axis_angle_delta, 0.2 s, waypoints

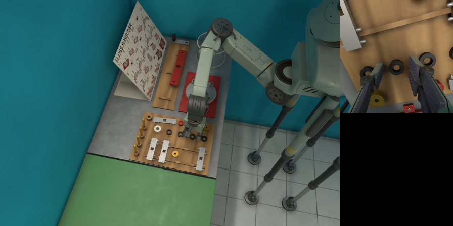R 566 193 828, 0 0 -100, 97 -25 0, 44. Base. Camera 534 832 2009, 11 -52 -84, -98 -21 0

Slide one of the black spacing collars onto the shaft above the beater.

position: 0.0 0.0 0.0; gripper: 1.9
base: 0.0 0.0 0.0
